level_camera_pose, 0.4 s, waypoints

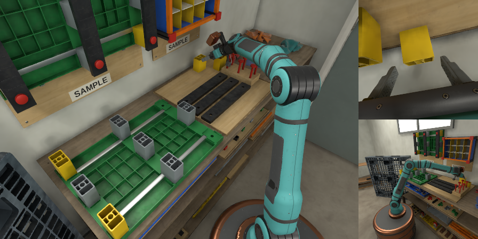R 181 670 1233, -58 63 52, -67 0 -74, 86. Camera 788, 0 70 72, 100 -1 0
R545667558442563552433500426086

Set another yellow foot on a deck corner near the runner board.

R533675569441562552433500425086
